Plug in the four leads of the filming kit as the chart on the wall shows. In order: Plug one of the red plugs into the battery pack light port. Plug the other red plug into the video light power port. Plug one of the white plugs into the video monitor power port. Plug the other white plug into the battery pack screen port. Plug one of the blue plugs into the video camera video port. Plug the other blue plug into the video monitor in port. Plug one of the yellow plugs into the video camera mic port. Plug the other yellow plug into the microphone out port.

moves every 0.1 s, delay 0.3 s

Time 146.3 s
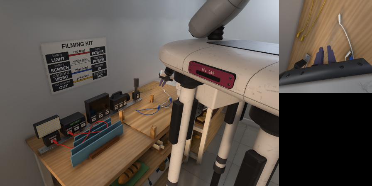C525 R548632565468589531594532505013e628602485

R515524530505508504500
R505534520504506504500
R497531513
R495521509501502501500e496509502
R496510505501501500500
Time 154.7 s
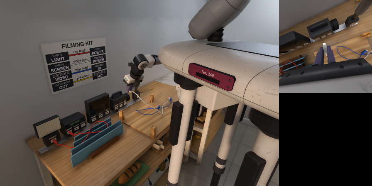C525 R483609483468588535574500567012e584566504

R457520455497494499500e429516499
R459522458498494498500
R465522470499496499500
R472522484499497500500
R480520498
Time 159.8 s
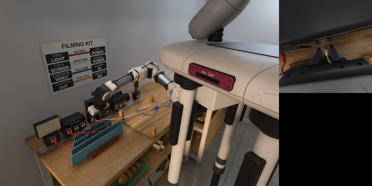C525 R438642452468590529563498577029e520579499

R504490497500500500484
R508481495
R515474498499503500500
R522475505498506500500
R533483517496510500500e533491513
R541494527495513501500e546497518
R545500533495515501500e553503519
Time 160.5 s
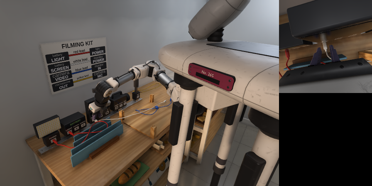C525 R441636451468590529564498576020e522576499

R546501533495515502500e557506516
R546501533495515502500e560508513
R546501533495515502500e562509509
R545501534495515502500e565510505
R545500534496514502500e565512500
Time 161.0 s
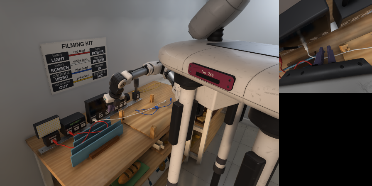C525 R462631464472592528580506560013e545575508

R545500533496514503500e565513494
R546501533496515503500e566514489
R545500533496515503500e564514484
R545500533496515503500e562515479
R545500533496515504500e561517474
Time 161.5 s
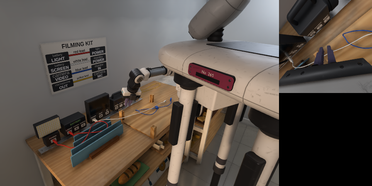C525 R485631481475593527592514537013e579581509

R545500534497515504500e556518471
R545500534497515504500e552518468
R545500534497514504500e547516465
R545500534498514505500e542516463
R545500533498515505500e536515464
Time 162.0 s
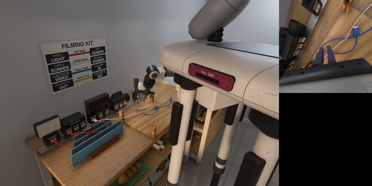C525 R509631499475593527597523510013e612590498

R545499533498515505500
R545499534498515505500
R545500534499515505500e522515469
R544501534499515505500e518511472
R540506531499514505500e515513475
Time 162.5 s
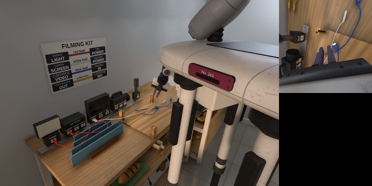C525 R532631516474592529593532483013e633599479

R535513527500514505500e510517479
R522525520500512504500e506521485
R510534514500509503500e501523491
R501531510500506502500e498519497
R497521507e498512500
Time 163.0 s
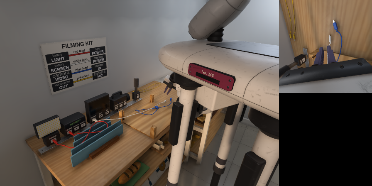C525 R554634533473590534582540460013e642607465

R497511503e498505502
hold
hold
hold
hold
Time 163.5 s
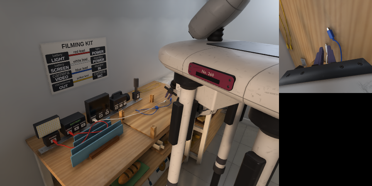C525 R556647537474589536577542452013e641615463

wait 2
R497507497
R494514494500501500500
R495516495
R497513497
R498510499
R497507501
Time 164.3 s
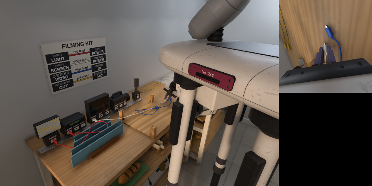C525 R554650536474589536577542451013e641617463

R495506503
R493506505
R494507504498501497500
R497507502496501494500
R498505501494500491500e493481521
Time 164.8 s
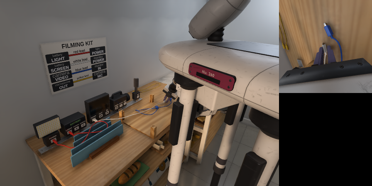C525 R553653536474589537576543452014e640619463

R498506501493500489500
R498507501491500486500
R498507501490500485500
R498506500490500486500
R498505500492500488500
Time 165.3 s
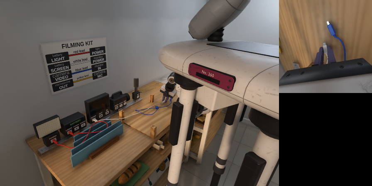C525 R551654537486594530581528448013e636613472

R498505500494500491500
R498504500496500494500
R498503500498500497500
hold
R498503500
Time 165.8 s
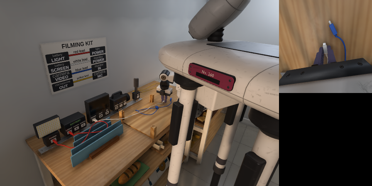C525 R551655537508598516584502446013e627604486

hold
R498503500499499501493
R499503500499499501493
R499503500500500500487
hold
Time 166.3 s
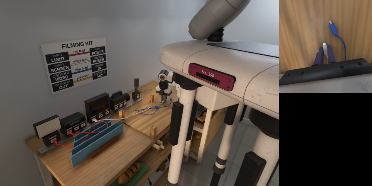C525 R551655537510598515584500446013e625603487

hold
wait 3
R498492499
R498480497e501488500
R497464493500498500500e501480501
R496454487501495500500e501464498
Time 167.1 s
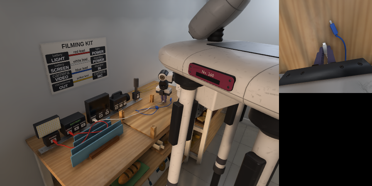C525 R551655537510598515584500446012e625603488

R493451480502492499500e501454495
R491450474503490498500e502458493
R487454470503489498500e499461493
R483458469503488498500e495458493
R478463467504486498500e492464496
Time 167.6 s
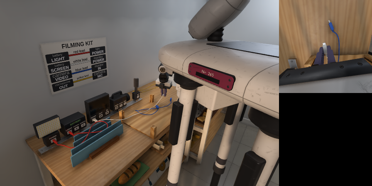C525 R549637532509598517587500452012e625589487

R472468465504485499500e488475502
R467473463504484500500e483480507
R464476462504484500500
R462478461504484499500
R462480462504484499500e467487519
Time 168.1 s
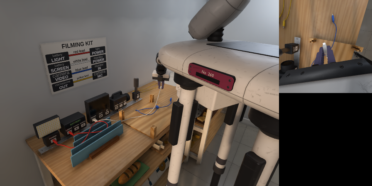C525 R539616516507596527596500473012e622571484

R461482462503484499500e462488520
R459486462502484500500e459485518
R457490463501484500500e455482515
R455495464500484500500e452483513
R454500464498484499500e444495518
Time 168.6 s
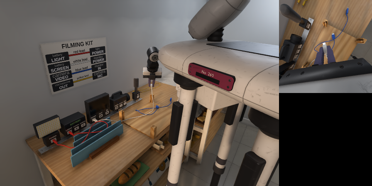C525 R519604496500594535600500501012e607562492

R453503464498484499500e438504520
R452504464497484500500e439504515
R452505464497484500500e441501508
R452505464497484499500e440504505
R452506465497484499500
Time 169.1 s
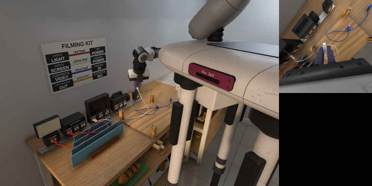C525 R496602477491594533596499529012e580556501

R453508466497485499500
R454511466497485499500e443515496
R454518467496486499500e440527496
R453525469495486498500
R453531470495487497500
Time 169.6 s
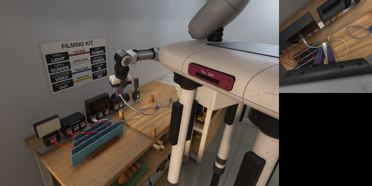C525 R471605458485596525584499555012e548558502

R456533473496488497500
R462533483497491498500
R470529494498494499500e478517492
R479523503498497499500e490511497
R486517506499498500500e495509499
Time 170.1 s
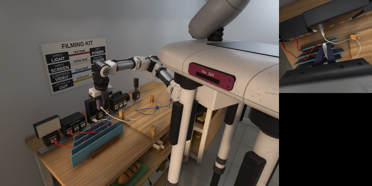C525 R447618442486598514568499573012e520570496

R493509505
hold
R500500501
hold
hold
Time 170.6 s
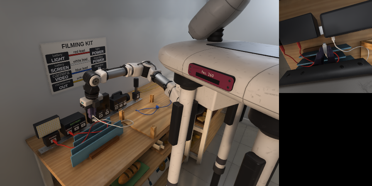C525 R437629441487599511563500578012e513576494

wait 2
R497503498502500502500
R493507495504500504500
R489511491507500507500
R486514490508500509500
R486515490508500509500
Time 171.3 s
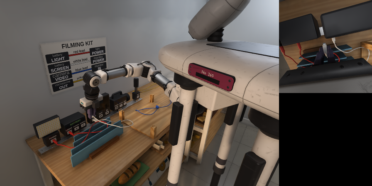C525 R436630441485598513563500578012e513576494

R488515492507500508500
R492516495505500505500
R496518498e494503496
R498516500501500501500e497504499
R499512500500500501500
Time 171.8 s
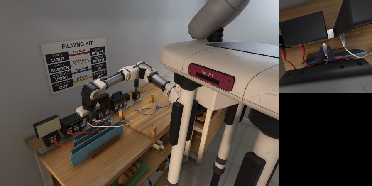C525 R430638437472593525563498577012e507577489

R499507501
R498503502
R496501503
R495500504
R494500505
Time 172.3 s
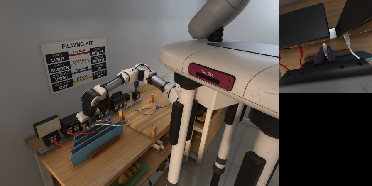C525 R429644437471592526563498577012e505579489

R494500505
R492500506
R491500507
R492500507
hold
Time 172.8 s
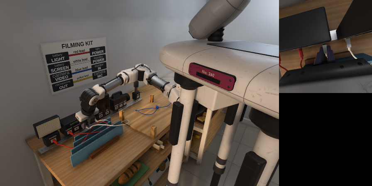C525 R427644438471592526563498577012e505580489

hold
R496500504
R498500502
R500500501
R502500500
hold
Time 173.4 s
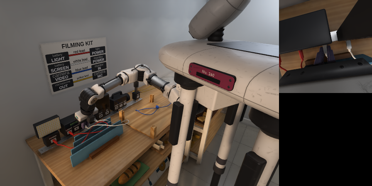C525 R427644438472592526563498578012e505580489

hold
R502499499500500499517
hold
hold
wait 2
R500500500
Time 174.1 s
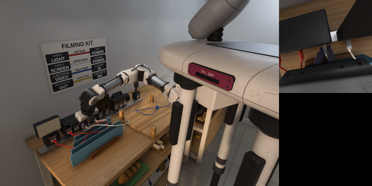C525 R427644439470592526563498578012e505580489

hold
hold
hold
R503490498500500500492e501491498
R507479495
